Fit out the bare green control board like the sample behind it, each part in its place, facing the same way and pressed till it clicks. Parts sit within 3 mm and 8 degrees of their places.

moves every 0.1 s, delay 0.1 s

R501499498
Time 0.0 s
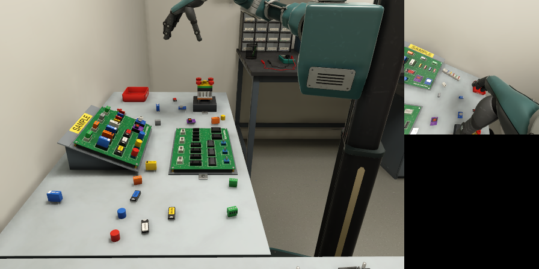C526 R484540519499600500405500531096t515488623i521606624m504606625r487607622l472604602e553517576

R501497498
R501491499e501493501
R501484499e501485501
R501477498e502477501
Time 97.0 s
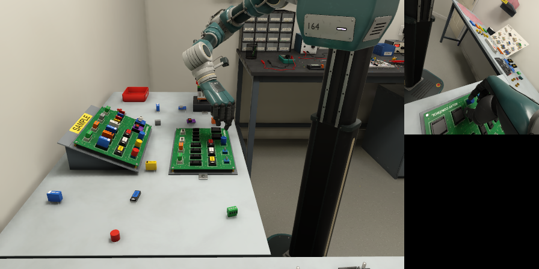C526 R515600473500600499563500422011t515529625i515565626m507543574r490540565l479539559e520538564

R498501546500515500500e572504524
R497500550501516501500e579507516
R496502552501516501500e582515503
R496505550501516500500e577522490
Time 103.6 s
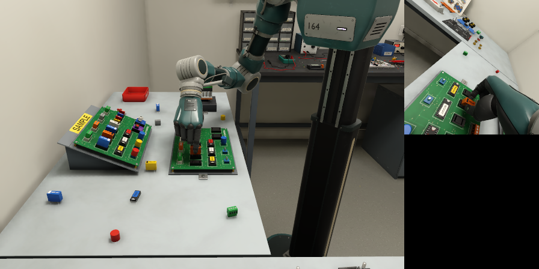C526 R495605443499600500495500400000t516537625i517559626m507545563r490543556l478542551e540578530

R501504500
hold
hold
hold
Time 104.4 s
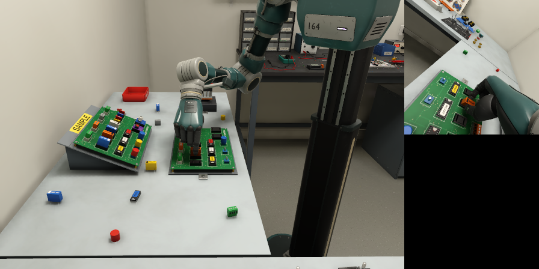C526 R495606443499600500494500400000t516536625i517559626m507545563r490543556l478542551e541578530

R502500500
hold
hold
R502504500t505527488i504474488m500500501r500500501l501500501
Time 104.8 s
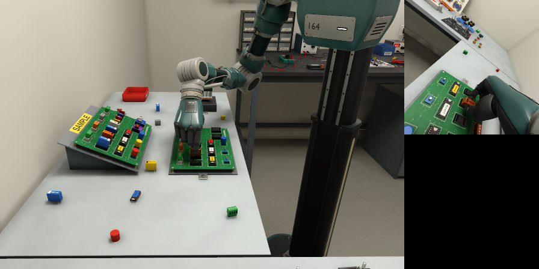C526 R495606443499600500494500400000t516537625i517559626m507545563r490543556l478542551e541578531

R502507500t507541476i508460475m500500502
R502510500t508547469i510456469m500500501
R501514500i511456468
R501516500t507546469i511455468l500500499
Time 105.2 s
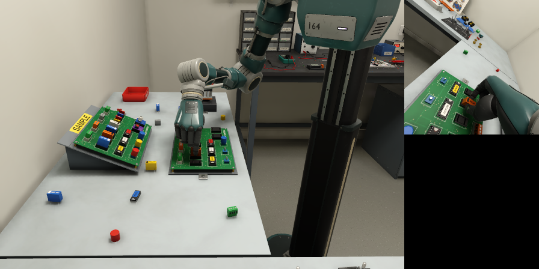C526 R495607443499600499494499400000t516538624i516559625m507545564r490543557l479542552e541578531

R501517499m500501499r500501499
R501517498
R501515498
R501510498
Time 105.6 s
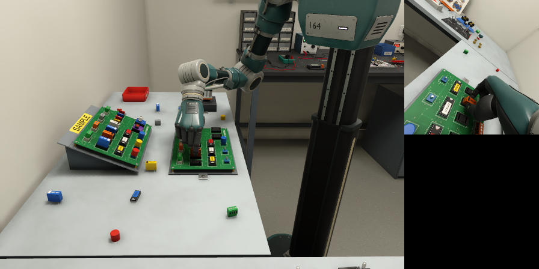C526 R495608444498600498494498400000t515540623i516561624m507545563r490543556l478542551e542578531

R501504498
R501500498
R501498498
R501497497
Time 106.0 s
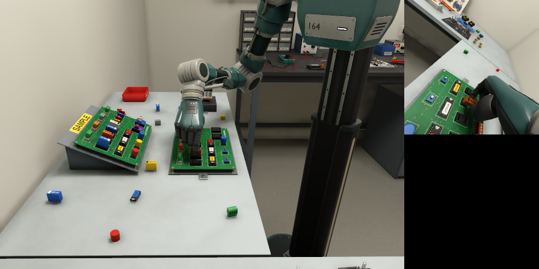C526 R495607444499600499494499400000t515540623i516561624m507546563r490543556l478542551e541578531

hold
hold
R501499497t503525489i505473489
Rt501500500i500499500
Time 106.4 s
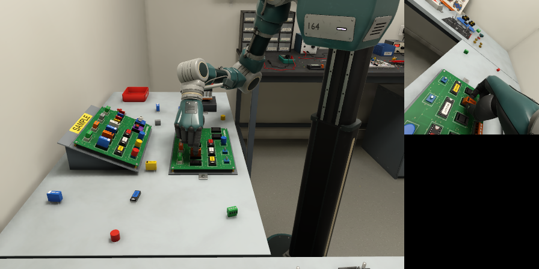C526 R495607444500600500494500400000t515540623i516561624m507546563r490543556l478542551e541578531

R501499498t500499500i500501500
R501498499i500503500
R501494500t500501499i500503500e499501498
R501488499t500500499i500503500e497501497
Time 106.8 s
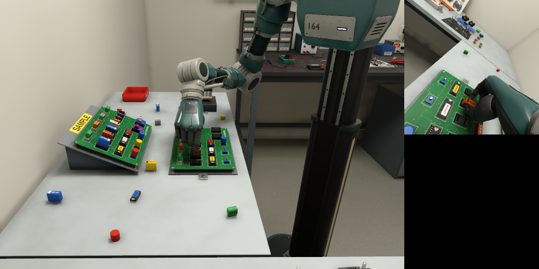C526 R495607443499600500494500400003t515535624i516562625m507545563r490543556l478542551e541578531

R502482496500499500500t500492499i499505500m500498503r500498503l500499503e493500496
R503479492t500490500m500499506r500499503
R507482483500497500500t500493501i500501501m499500506r500498506l501498506
R512486472500495500500t500498501m499501505r500499504l500499504
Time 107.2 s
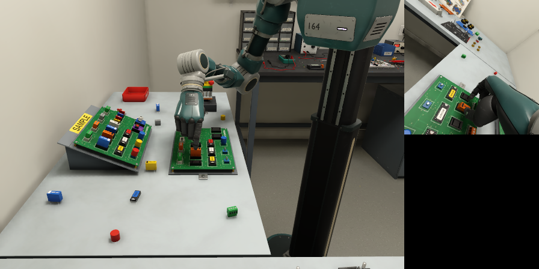C526 R496599441499600500495500400013t515528624i515567625m507544567r490542559l478541553e538578529

R516492460500493500500l500500503
R518497453500492500500m500500502r500500502l500500502e488508460
R519500450500491500500m500500502e491507456
R520500450500491500500m500500502r500500502e492504456
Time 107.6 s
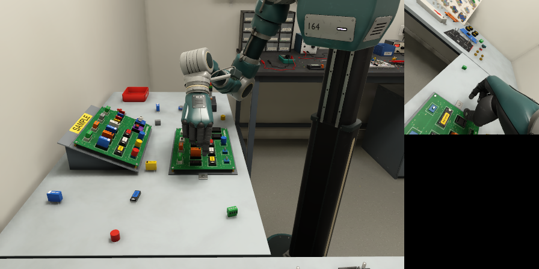C526 R502597424500600500506500400013t515527624i515567626m506544571r490541563l478540558e533581517

R520499451500491500500m500500502r500500502l501500501e492502457
R520500451500491501500e494500457
R520505450499491501500m500499501r500499501e489496462
R520511451499491500500m500499501e484492468
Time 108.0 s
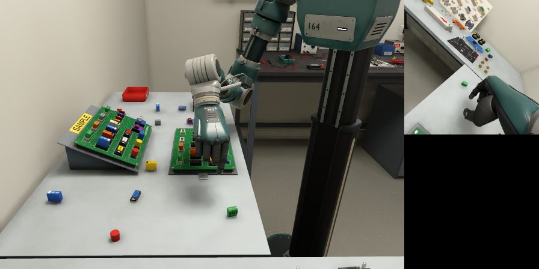C526 R509597404499600500518501402013t515527624i515566626m506544573r490541565l479540559e530582498

R517518458499492500500e481490476
R514521466499494500500e482490482
R509519478499496500500e486492490
R506514489e491495496
